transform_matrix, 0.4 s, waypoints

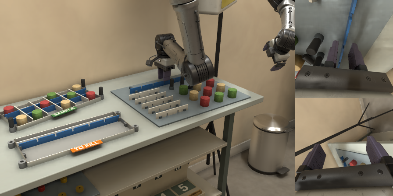R -250 -231 159, 37 -62 -69, -49 50 -71, 94. L 205 -68 51, 0 0 -100, 85 -52 0, 26. Base. Camera -386 1356 644, 39 -82 -42, -90 -43 0
right matrix: -0.790 -0.490 0.368 -0.250 -0.601 0.503 -0.620 -0.231 0.119 -0.712 -0.692 0.159; gripper: 0.094
left matrix: 0.521 0.854 0.002 0.205 0.854 -0.521 -0.004 -0.068 -0.002 0.004 -1.000 0.051; gripper: 0.026
base: 0.000 0.000 0.000

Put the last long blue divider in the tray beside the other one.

right matrix: -0.790 -0.490 0.369 -0.250 -0.601 0.504 -0.620 -0.230 0.118 -0.712 -0.692 0.160
left matrix: 0.522 0.853 -0.002 0.204 0.853 -0.522 0.003 -0.068 0.001 -0.003 -1.000 0.027; gripper: 0.014
base: 0.000 0.000 0.001
